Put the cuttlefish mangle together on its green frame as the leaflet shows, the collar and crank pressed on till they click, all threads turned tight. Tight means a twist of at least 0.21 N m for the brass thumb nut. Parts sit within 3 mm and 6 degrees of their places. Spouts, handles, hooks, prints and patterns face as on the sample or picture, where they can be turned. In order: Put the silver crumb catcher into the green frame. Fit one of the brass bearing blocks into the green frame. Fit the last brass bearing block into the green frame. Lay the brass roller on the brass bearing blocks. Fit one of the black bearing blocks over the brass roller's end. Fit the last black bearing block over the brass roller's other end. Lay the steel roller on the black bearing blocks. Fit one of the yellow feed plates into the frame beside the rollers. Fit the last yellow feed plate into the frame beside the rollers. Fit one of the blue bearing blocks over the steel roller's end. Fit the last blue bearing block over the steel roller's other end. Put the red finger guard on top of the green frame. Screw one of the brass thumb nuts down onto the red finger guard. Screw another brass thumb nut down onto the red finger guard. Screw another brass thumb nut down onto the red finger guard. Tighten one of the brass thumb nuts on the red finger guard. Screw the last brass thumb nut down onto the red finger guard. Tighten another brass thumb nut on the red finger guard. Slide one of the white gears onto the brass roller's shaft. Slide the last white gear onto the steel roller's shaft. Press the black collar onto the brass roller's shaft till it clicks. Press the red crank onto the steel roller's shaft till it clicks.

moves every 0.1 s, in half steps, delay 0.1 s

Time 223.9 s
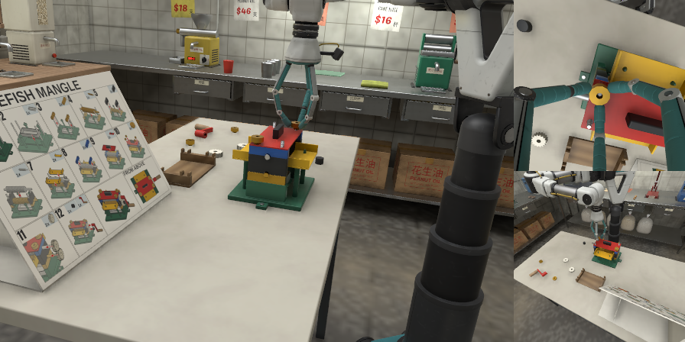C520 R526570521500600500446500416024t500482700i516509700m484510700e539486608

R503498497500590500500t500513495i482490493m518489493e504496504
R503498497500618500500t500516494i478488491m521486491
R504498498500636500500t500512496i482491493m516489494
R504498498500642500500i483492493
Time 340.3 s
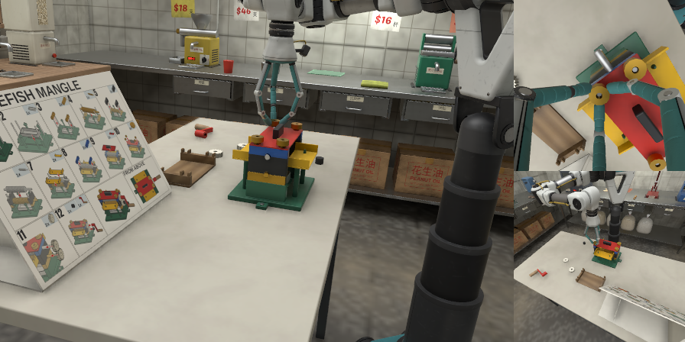C520 R512570525500600500503500400022t500482698i515509699m485508699e542502608

Rt500513496i483492494m517489493
Rt500514496i482492493m518488493
Rt500511497i485493495m515491495
R503496500500494500500t500504499i495498498m505497498
R503496500500486500500t500499500i501500500m499500500
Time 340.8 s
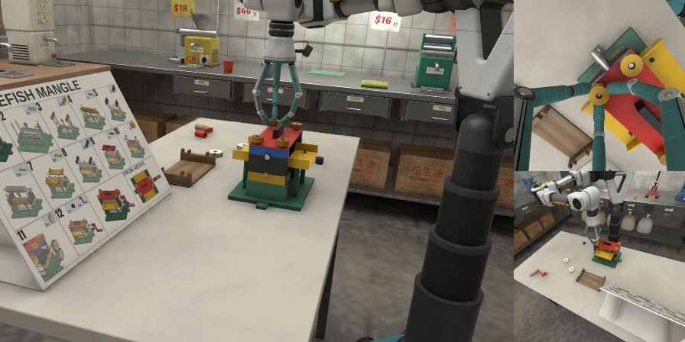C520 R512570525500600500501500400022t500482699i515508699m485508699e542502608

R501496499500466500500t500499500i501501500m499501500
R503498497500446500500t500498500i501501500m499501500
R503498497500414500500t500498500i502501500m499501500
R503498500500388500500e505488507
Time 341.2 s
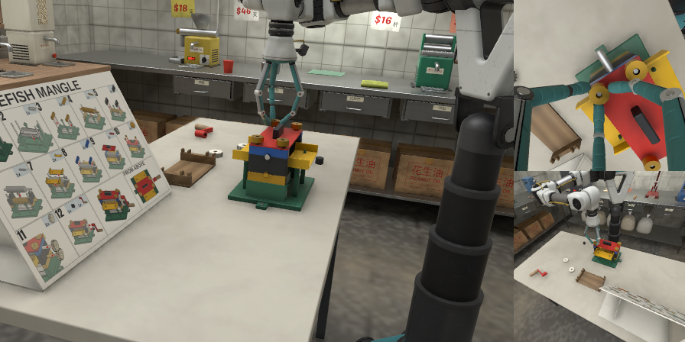C520 R512570525500600500531500405028t500479699i517510699m483509700e542502608

R503498500500372500500
R501496499500366500500t500499500i501501500m498502500
R503498497500364500500i502501501
R503498497500364500500t500499501
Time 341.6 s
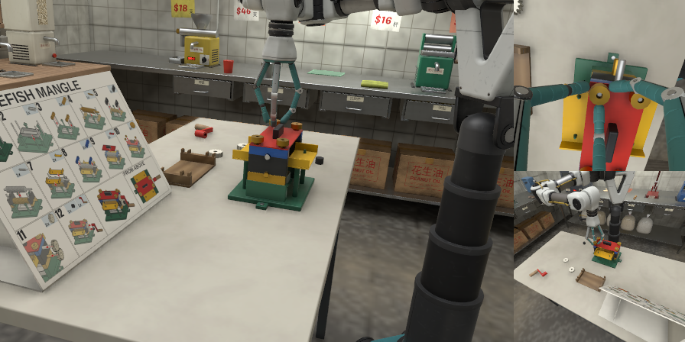C520 R512570525501600500590499457031t500478699i519511699m481511700e542501608

R503498497499364501500m499501500
R503496497499364501500t500499500m499500500
R504496498499364501500
R504498498500364500500e503488506
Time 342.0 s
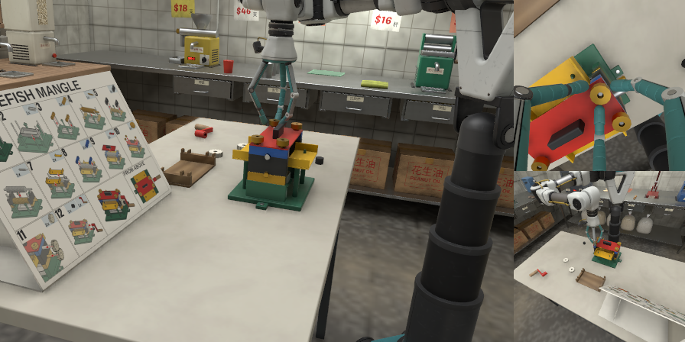C520 R512570525500600500592500539034t500477699i520512700m480512700e542501608

R504498498500364500500
R501498499500364500500
R501498499500364500500
R503498497499364501500
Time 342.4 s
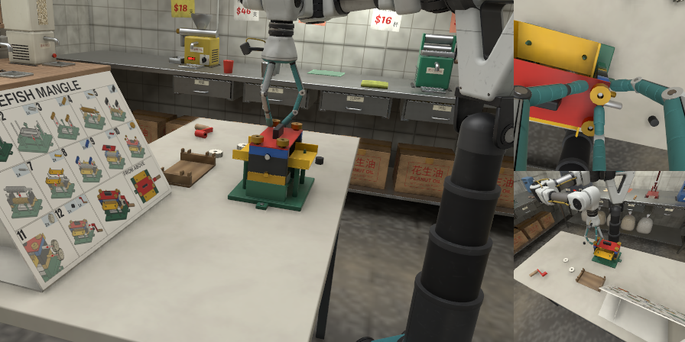C520 R512570525501600500532500595034t500477699i520512700m480511700e541499608

R504498498499364501500
R504498498500364500500
R504496498500364500500
R503496497500364500500e503490506
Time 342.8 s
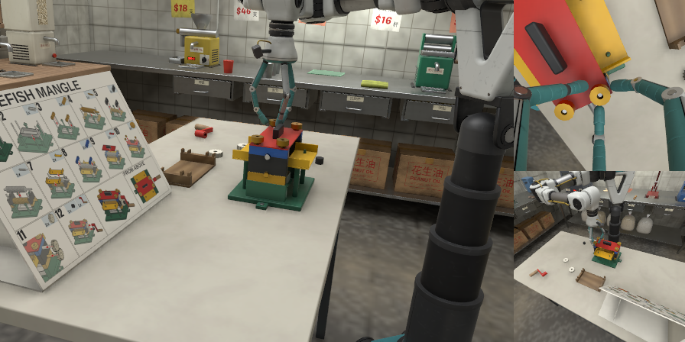C520 R512570525500600500451500587034t500477699i520512700m480511700e541499608

R501498499500364500500
R503498500500364500500
R503498500500364500500
R503498500500364500500
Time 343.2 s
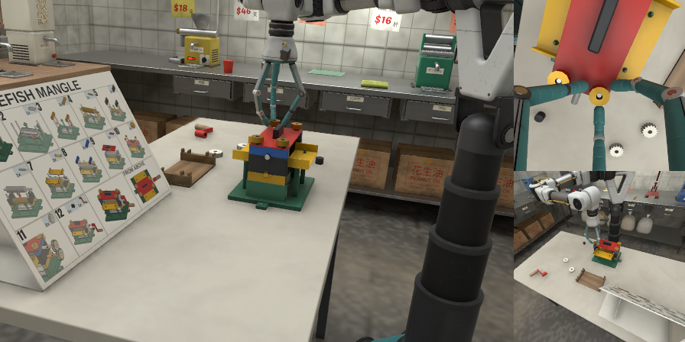C520 R512570525500600500402500521034t500477699i520512700m480511700e541498608

R504498498500364500500
R504498498500372500500
R504498498500410500500
hold
